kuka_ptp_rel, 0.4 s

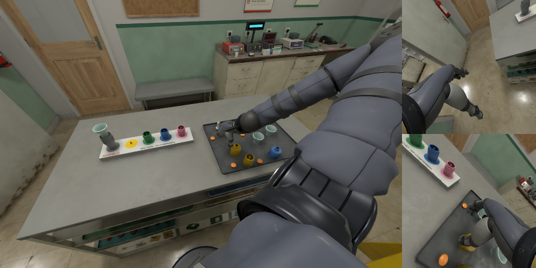R joints -3 118 -36 132 27 -33 101, 383 -432 99, 0 0 -100, 96 -29 0, 64, tips 15 7 124, 24 86 125, 6 86 125, -10 40 66, -22 40 59. L joints -29 67 71 119 83 -97 6, 350 506 295, 0 0 -100, -100 0 0, 96, tips 15 12 123, 21 -106 124, 4 -106 125, -13 -107 122, -28 -104 102. Torso joints 738. Base. Head -41 45. Camera 113 -52 593, 54 -46 -70, -65 -76 0

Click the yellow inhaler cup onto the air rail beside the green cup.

R: PTP_REL {A1 22.01, A2 5.84, A3 -32.35, A4 1.42, A5 -22.98, A6 16.19, A7 1.81}
R: GRIP(63.5)
L: PTP_REL {A1 0.02, A2 0.32, A3 -0.13, A4 -0.39, A5 0.07, A6 0.08, A7 -0.03}
SET_torso({t1 -1.6})
